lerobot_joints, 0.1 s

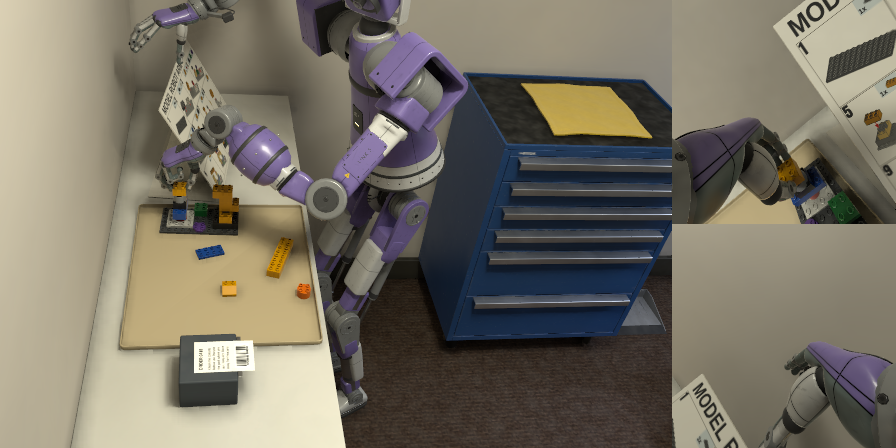R joints 0 113 18 132 47 -46 79, 475 -274 1206, 39 0 -92, 92 0 39, 96, tips 15 -12 123, 21 106 124, 4 106 125, -13 107 122. L joints 55 11 -46 99 23 -84 25, 505 -32 979, 0 0 -100, -90 44 0, 26, tips 14 -28 124, 23 -69 125, 6 -68 125, -10 -43 56. Torso joints 509. Base. Camera 905 1318 1990, -42 -66 -62, -88 46 11
{"right_j1.pos": 0.3, "right_j2.pos": 113.0, "right_j3.pos": 17.6, "right_j4.pos": 132.3, "right_j5.pos": 47.3, "right_j6.pos": -45.9, "right_j7.pos": 79.4, "right_grip.pos": 100, "right_thumb_x.pos": 14.9, "right_thumb_y.pos": -12.1, "right_thumb_z.pos": 123.1, "right_index_x.pos": 21.1, "right_index_y.pos": 105.7, "right_index_z.pos": 124.2, "right_middle_x.pos": 3.9, "right_middle_y.pos": 106.3, "right_middle_z.pos": 125.3, "right_ring_x.pos": -12.6, "right_ring_y.pos": 106.7, "right_ring_z.pos": 121.6, "left_j1.pos": 55.4, "left_j2.pos": 11.3, "left_j3.pos": -45.8, "left_j4.pos": 98.9, "left_j5.pos": 23.2, "left_j6.pos": -84.2, "left_j7.pos": 25.0, "left_grip.pos": 27, "left_thumb_x.pos": 14.2, "left_thumb_y.pos": -27.7, "left_thumb_z.pos": 124.1, "left_index_x.pos": 23.3, "left_index_y.pos": -69.0, "left_index_z.pos": 125.0, "left_middle_x.pos": 6.1, "left_middle_y.pos": -67.8, "left_middle_z.pos": 124.8, "left_ring_x.pos": -10.2, "left_ring_y.pos": -42.7, "left_ring_z.pos": 56.0, "t1.pos": 508.7, "forward.pos": 0.0, "left.pos": 0.0, "turn_left.pos": 0.0}

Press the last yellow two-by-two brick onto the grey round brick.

{"right_j1.pos": 0.2, "right_j2.pos": 113.1, "right_j3.pos": 17.7, "right_j4.pos": 132.1, "right_j5.pos": 47.3, "right_j6.pos": -45.8, "right_j7.pos": 79.4, "right_grip.pos": 100, "right_thumb_x.pos": 14.9, "right_thumb_y.pos": -12.0, "right_thumb_z.pos": 123.1, "right_index_x.pos": 21.1, "right_index_y.pos": 105.6, "right_index_z.pos": 124.2, "right_middle_x.pos": 3.9, "right_middle_y.pos": 106.3, "right_middle_z.pos": 125.3, "right_ring_x.pos": -12.6, "right_ring_y.pos": 106.7, "right_ring_z.pos": 121.6, "left_j1.pos": 54.7, "left_j2.pos": 11.4, "left_j3.pos": -46.1, "left_j4.pos": 98.2, "left_j5.pos": 22.8, "left_j6.pos": -83.0, "left_j7.pos": 24.8, "left_grip.pos": 11, "left_thumb_x.pos": 17.3, "left_thumb_y.pos": -60.5, "left_thumb_z.pos": 110.3, "left_index_x.pos": 21.4, "left_index_y.pos": -53.1, "left_index_z.pos": 121.0, "left_middle_x.pos": 5.9, "left_middle_y.pos": -48.8, "left_middle_z.pos": 117.8, "left_ring_x.pos": -10.2, "left_ring_y.pos": -42.7, "left_ring_z.pos": 56.0, "t1.pos": 508.5, "forward.pos": 0.1, "left.pos": 0.0, "turn_left.pos": 0.0}
